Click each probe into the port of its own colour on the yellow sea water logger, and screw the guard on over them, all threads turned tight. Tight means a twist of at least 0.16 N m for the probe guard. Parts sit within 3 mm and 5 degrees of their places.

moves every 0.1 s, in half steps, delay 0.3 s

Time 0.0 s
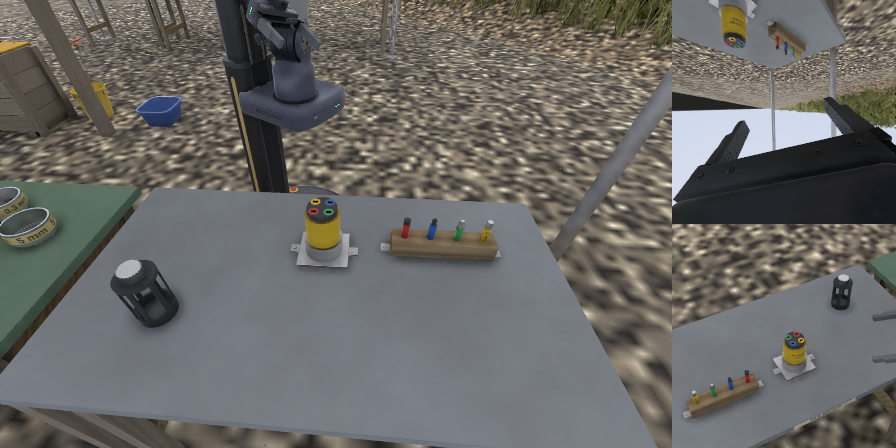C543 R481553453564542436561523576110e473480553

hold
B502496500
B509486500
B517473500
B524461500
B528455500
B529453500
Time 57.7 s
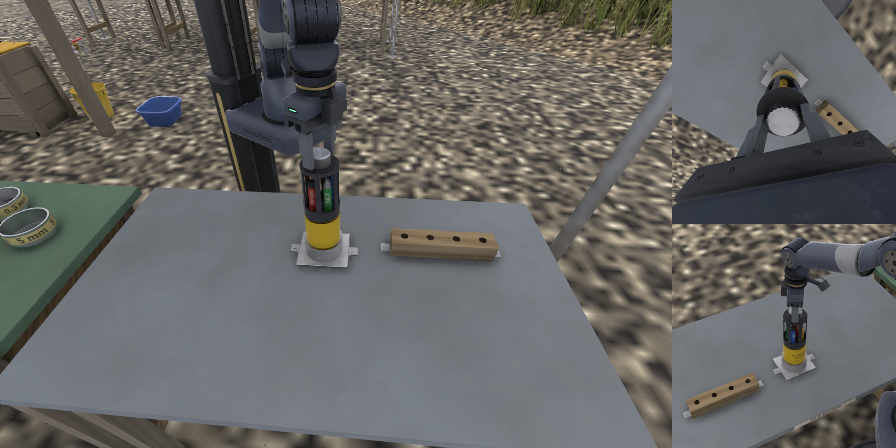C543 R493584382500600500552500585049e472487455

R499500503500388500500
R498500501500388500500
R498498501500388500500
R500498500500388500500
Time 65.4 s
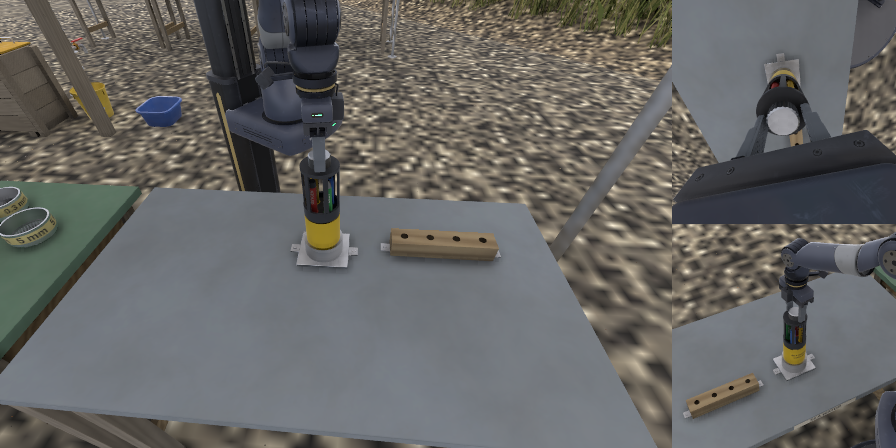C543 R493585382500600500481500598049e472488454

R498498501500390500500
R498498501500388500500
R498498501500388500500
R500500500500386500500
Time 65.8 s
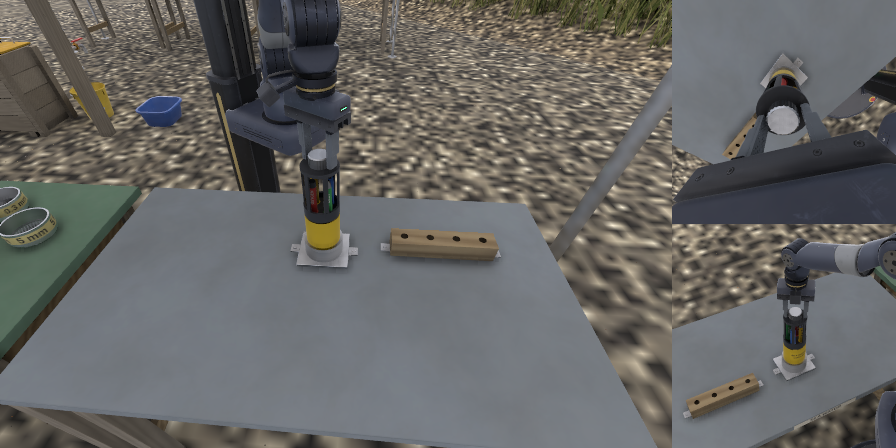C543 R493585382500600500414500551049e472488454

R500500500500388500500
R501500502498388501500
R499498503498388501500
R498498501500388500500
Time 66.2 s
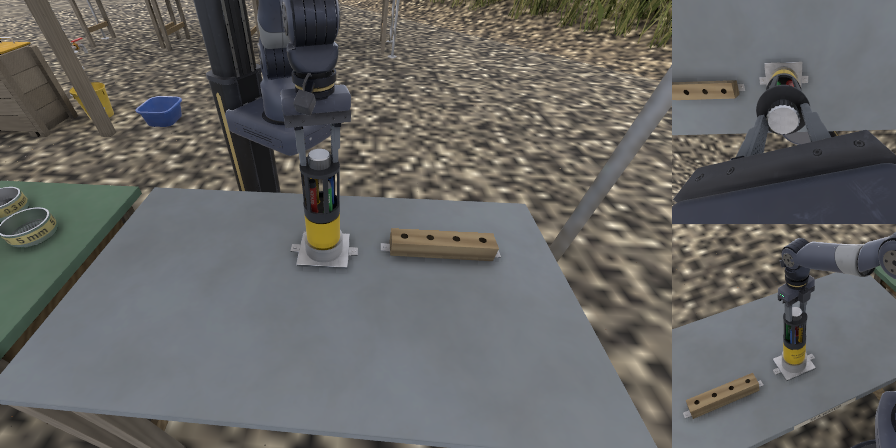C543 R492585382500600500404500471049e472488454

R498498501501388502500
R500500500501388502500
R501500502500386500500
R498500501500388500500
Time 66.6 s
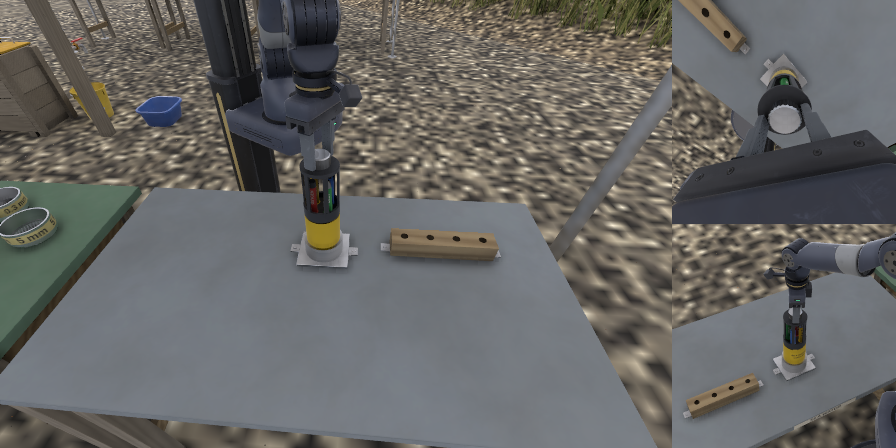C543 R493585382500600500457500410049e472487455

R498498501500388500500
R500498500500388500500
R500498500500388500500
R498498501500388500500
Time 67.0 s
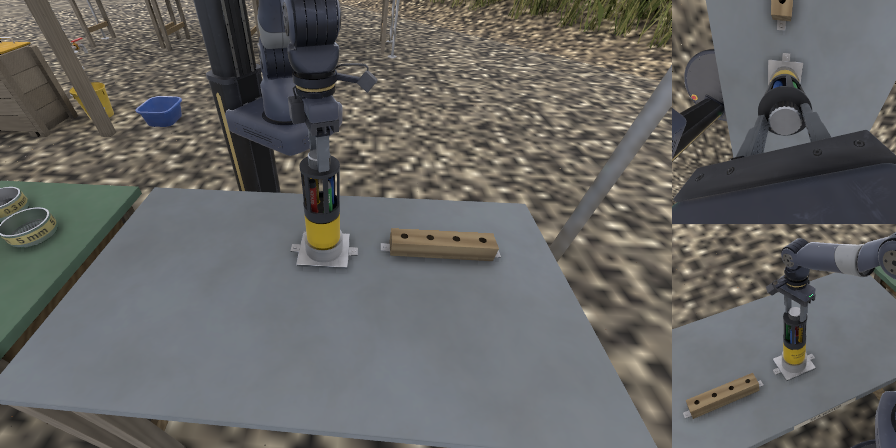C543 R493585382500600500539500408049e472488454

R498500501500388500500
R500500500500414500500
R501500502500458500500
hold
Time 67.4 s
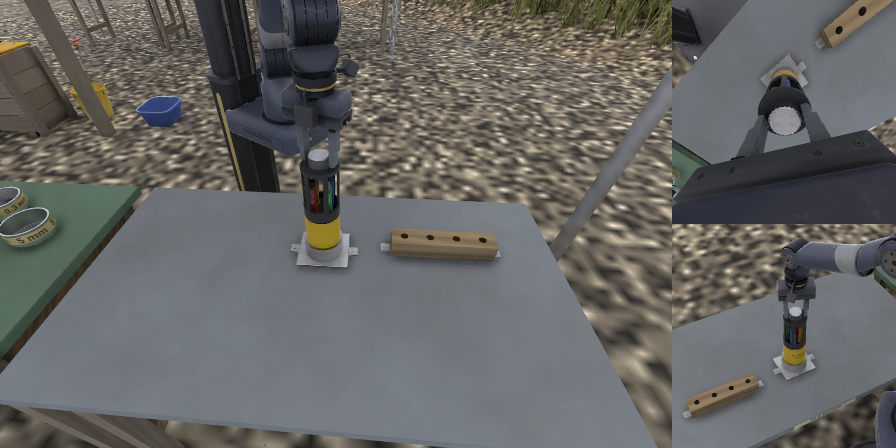C543 R493584382500600501595500467049e472488454

R498498501
hold
R500498500499500498486
hold
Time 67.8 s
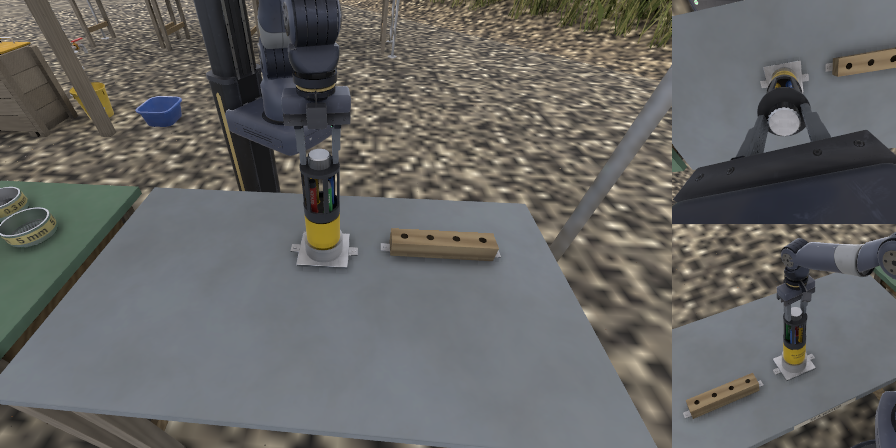C543 R493585382500600501600500506049e472488454

hold
hold
R498500501500524500500
R498500501500570500500
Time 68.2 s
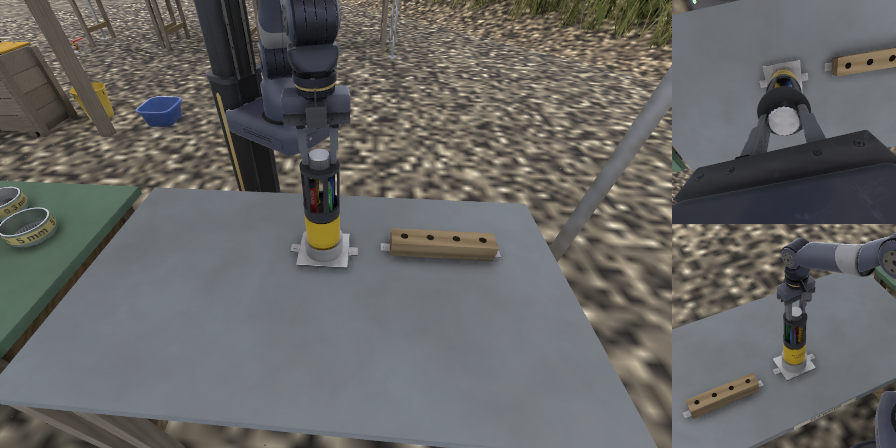C543 R493584382500600500600500507042e472488454

R498500501500600500500
R498500501500610500500
R498500501500614500500
R497500502500612500500
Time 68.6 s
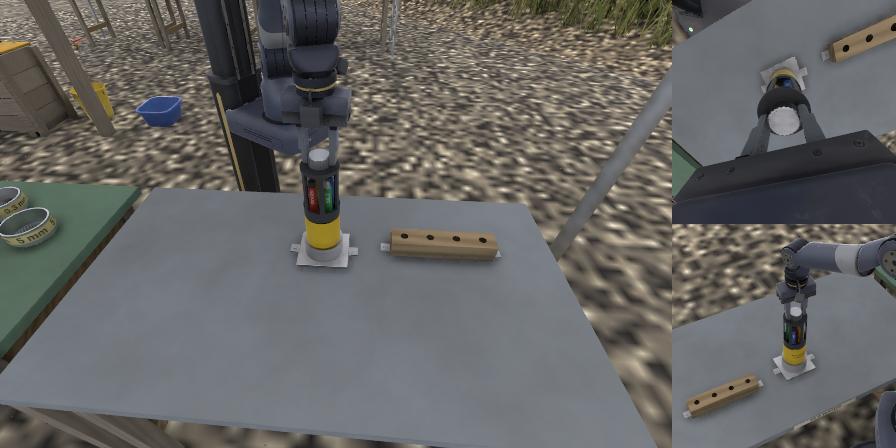C543 R493584382500600500596500473041e472488454

R497500502500612500500
R497500502500612500500
R498500504500612500500
R498500504500610500500
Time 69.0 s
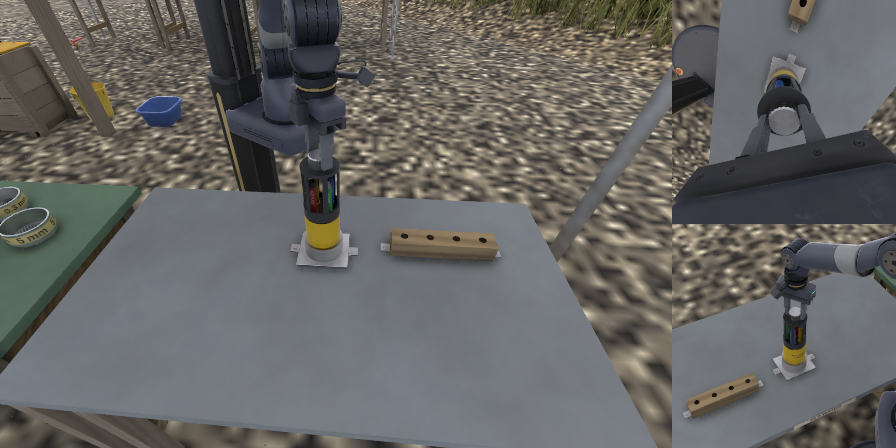C543 R493585382500600500544500410041e472488454

R498500504499612498500
R498500504499612498500
R496500505500610500500
R496500505500612500500
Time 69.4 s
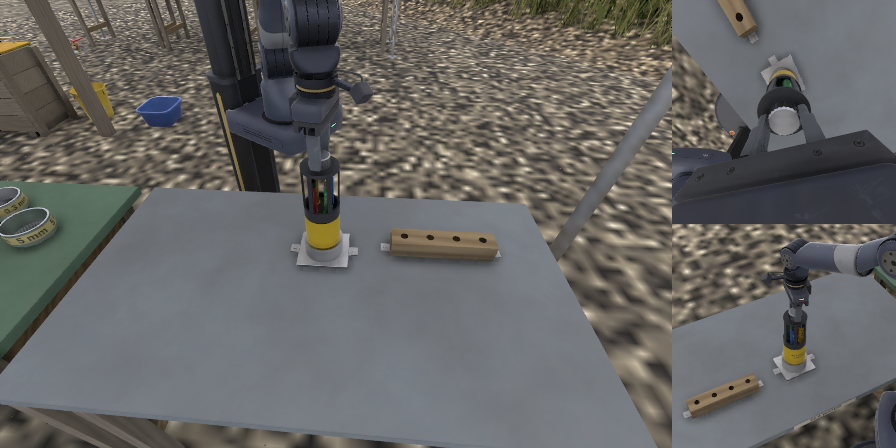C543 R493585382500600500463500407041e472488454

R498500504500612500500
R499502506500612500500
R499502506500612500500
R499502506500612500500
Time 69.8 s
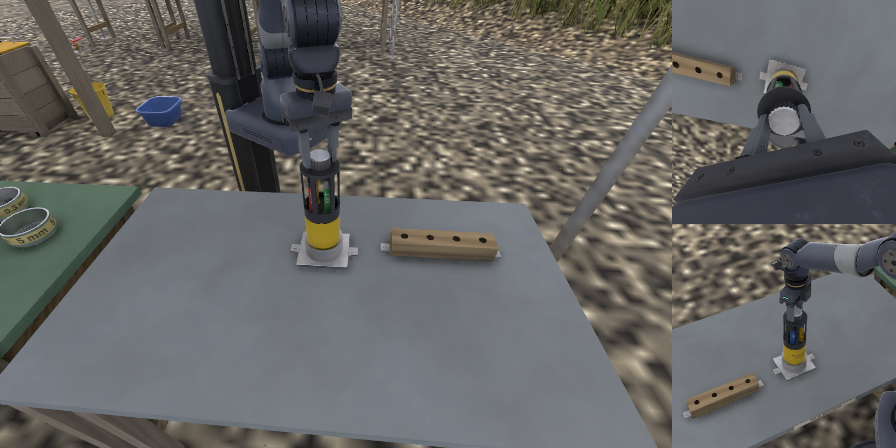C543 R493585382500600500406500465041e472488454

R499502506499612498500
R499502506499612498500
R499502506501612497500
R500502504501610497500
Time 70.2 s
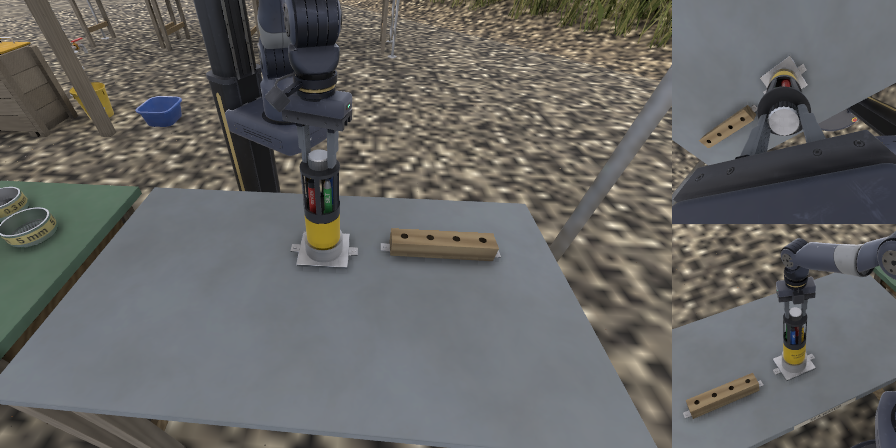C543 R493585382499600500411499546041e472488454

R500502504499614498500
R500502504499614498500
R500502504499612498500
R500502504499612498500
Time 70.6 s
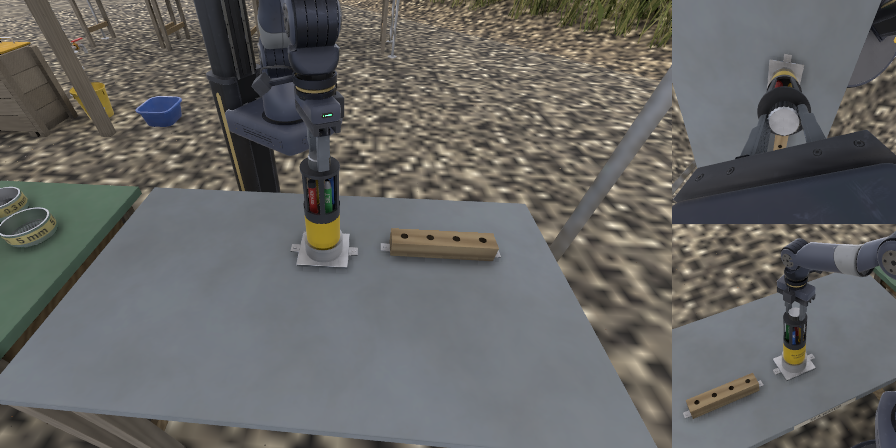C543 R492585382499600500474500597041e472488454

R499502503499610498500
R499502503499612498500
R499502503499588498500
R499502503500542500500
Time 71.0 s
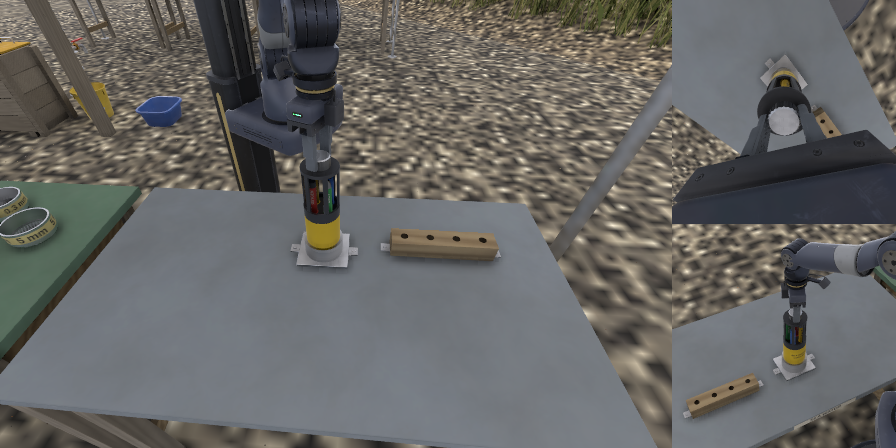C543 R492585382500600501554500584041e472488454

R499502503500512500500
hold
hold
R499502503500498500510
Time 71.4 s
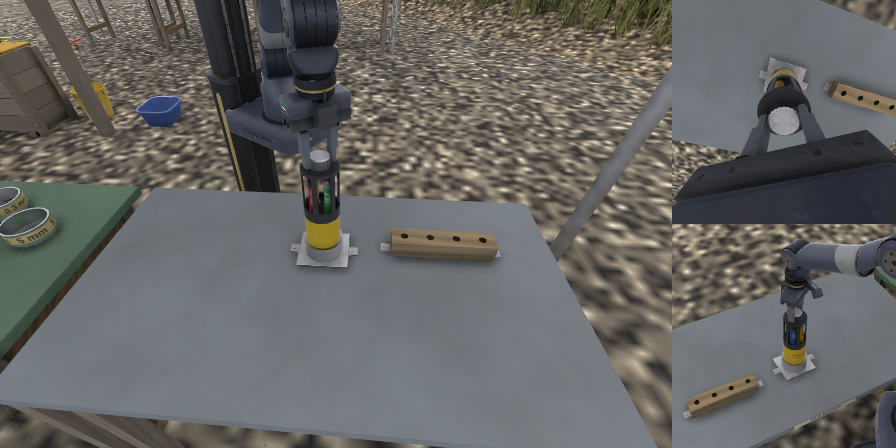C543 R493585382500600500588500547041e472488454

R499502503500498500508
hold
hold
R500498500500476500500
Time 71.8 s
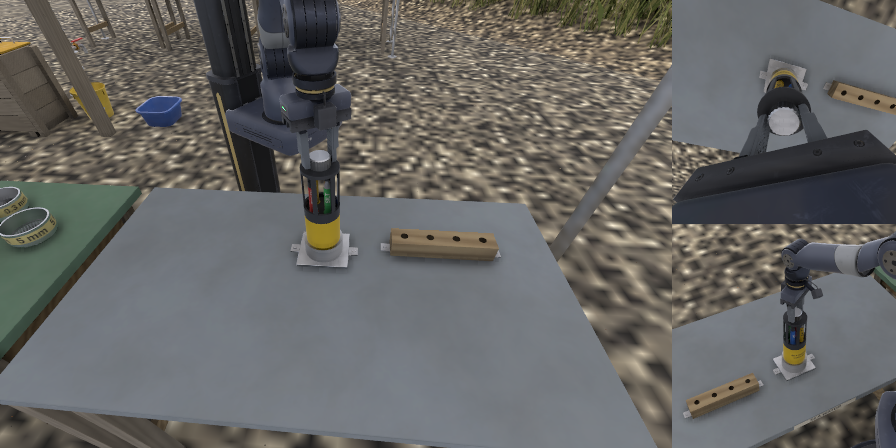C543 R493585382500600500588500547048e472488454

R500498500500432500500
R500498500500400500500
R498498501500392500500
R499498503500390500500
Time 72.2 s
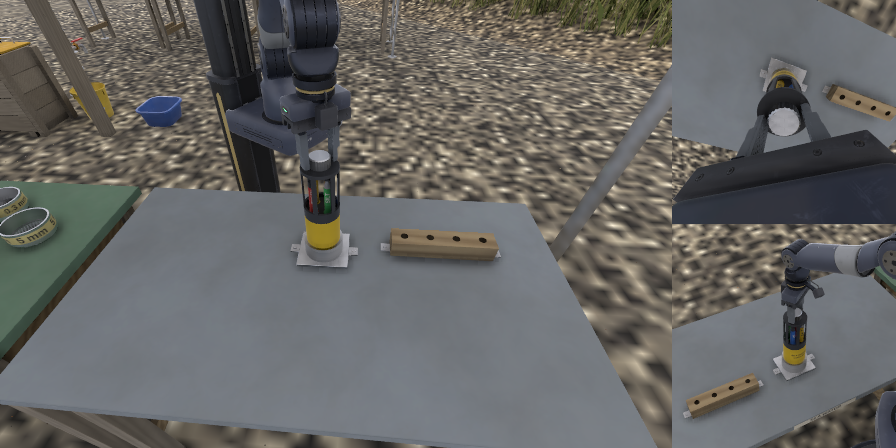C543 R493585382500600500581500559049e472488454

R499498503500390500500
R500498500500388500500
R500500500500390500500
R498500501500416500500
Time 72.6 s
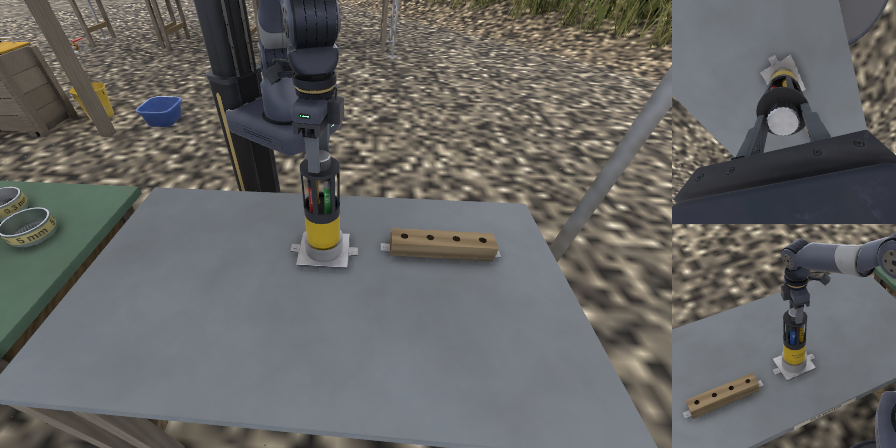C543 R493585382500600500514500599049e472488454

R498498501500460500500
hold
hold
hold
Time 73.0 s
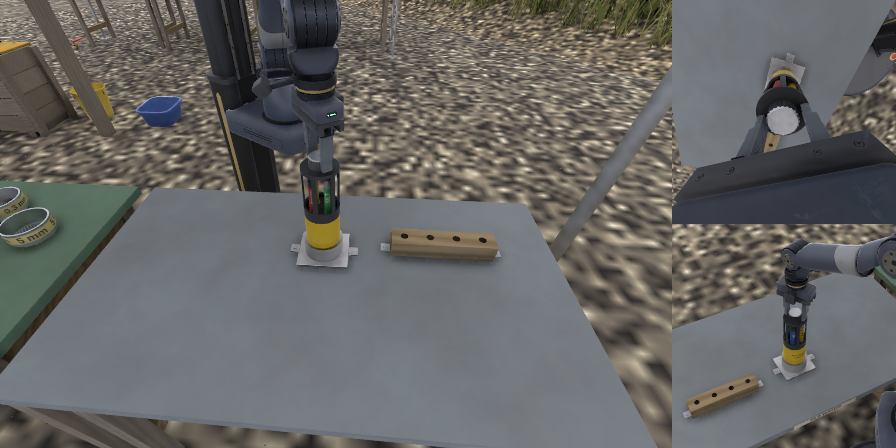C543 R493585382500600500448500586049e472488454

R501500502500500500486
hold
hold
hold
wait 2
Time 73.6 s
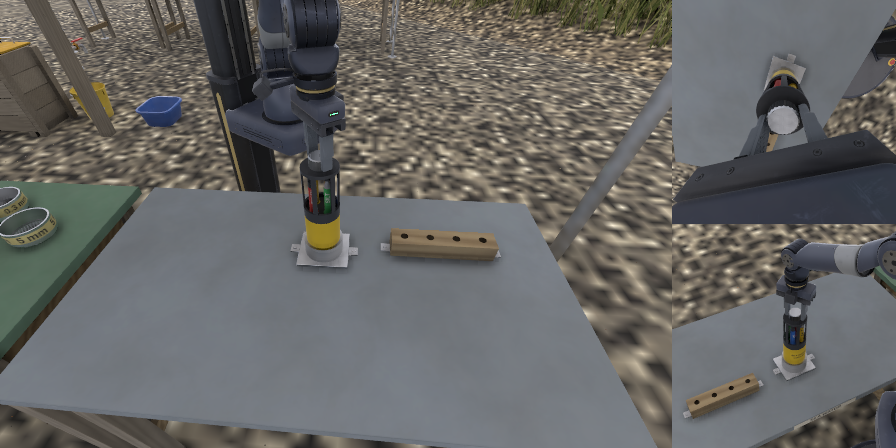C543 R493585382500600500447500585042e472488454

R498500504500524500500
R498500504500568500500
R498500504500600500500
R498500504500610500500
R498500504500612500500
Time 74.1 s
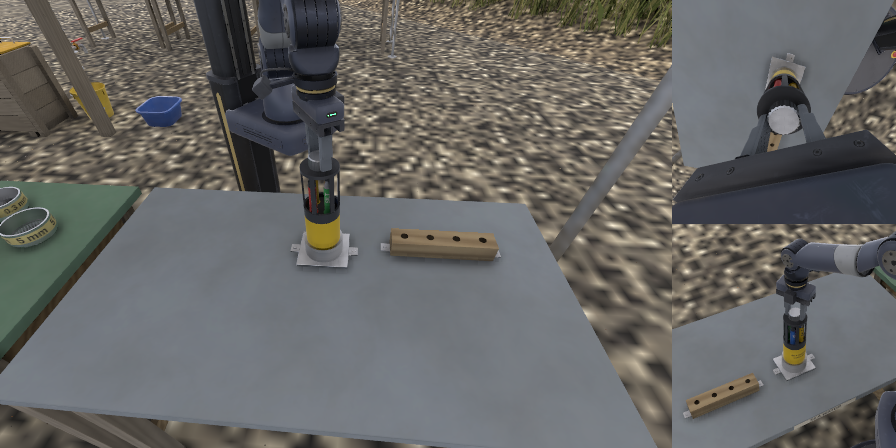C543 R493585382500600500459500591041e472488454

R498502504500612500500
R498502504500612500500
R498502504500612500500
R498502504500588500500
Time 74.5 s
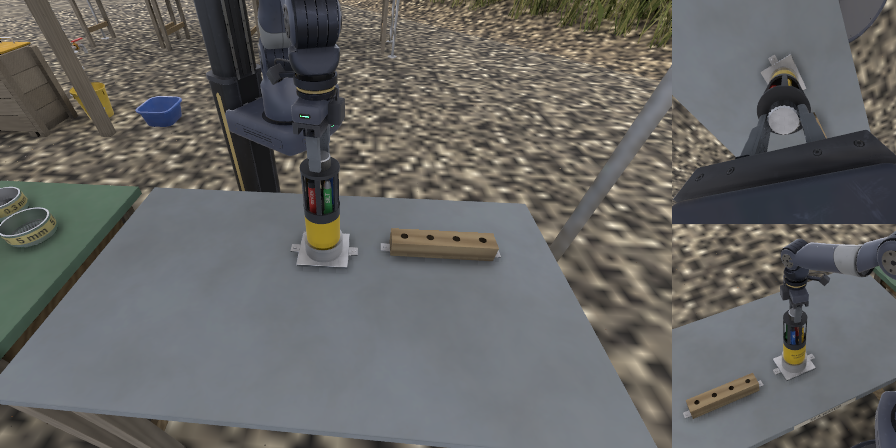C543 R493585382500600500537500593041e472488454

R499502503498548501500
hold
R499500503
hold
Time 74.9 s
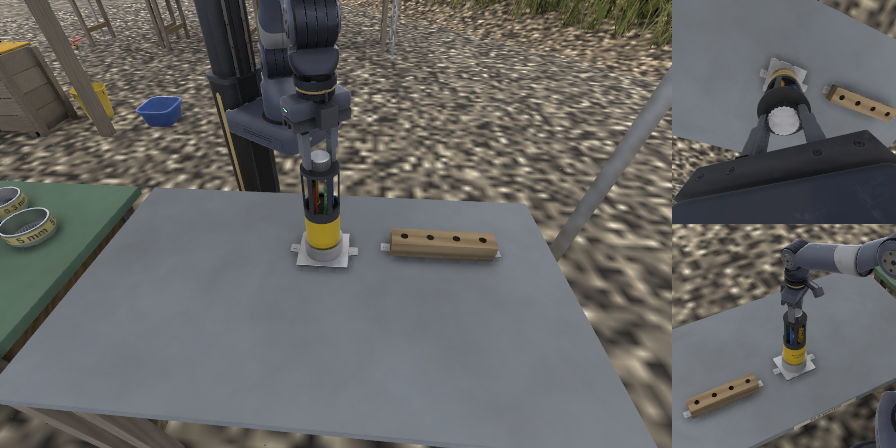C543 R493585382500600501586500551042e472488454

R499500503500504500520
hold
hold
hold
hold
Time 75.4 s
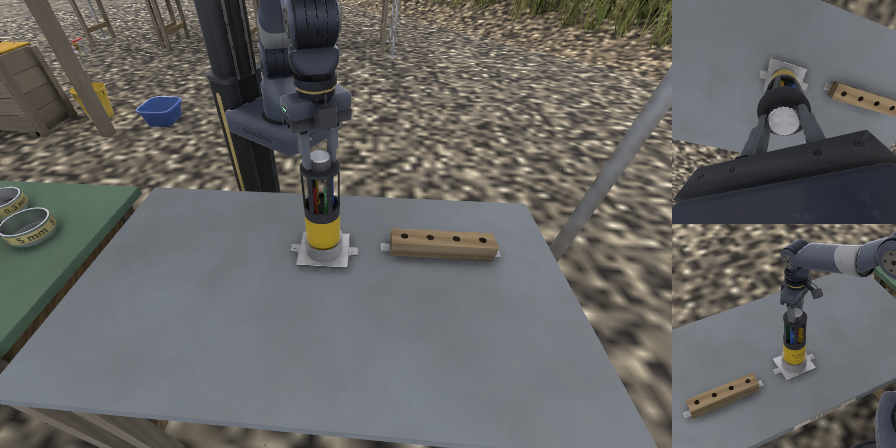C543 R493585382500600500588500548045e472488454

hold
R498488501
R498470501
R499448506
R496432512
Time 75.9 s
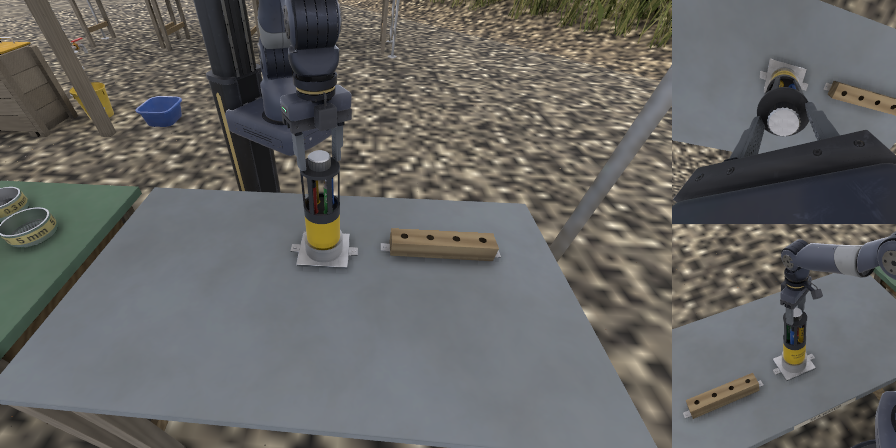C543 R493586382500600500588500547062e472488454

R490434530
R485450552
R484466557
R488478548
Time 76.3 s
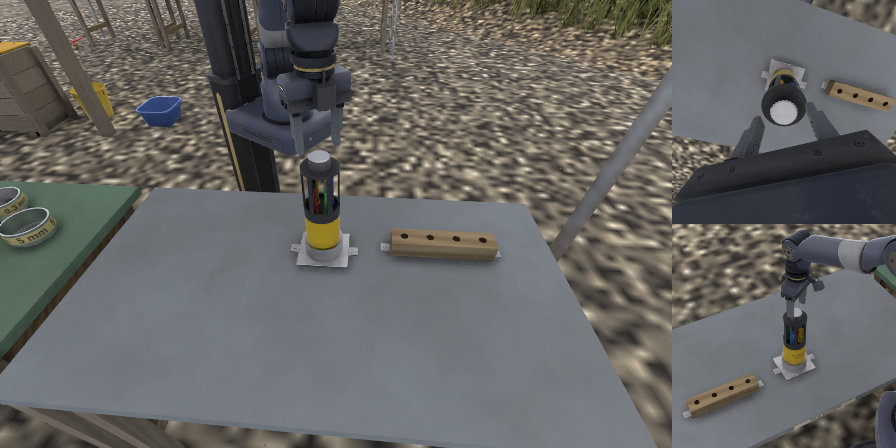C543 R492576383500600500588500547062e471485459

R491488531
hold
hold
R500498500
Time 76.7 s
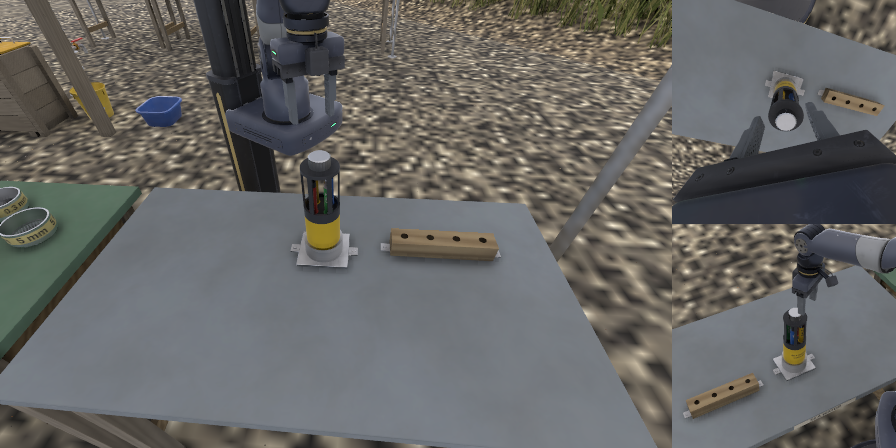C543 R489567394500600500588500547062e467481470

hold
hold
hold
hold
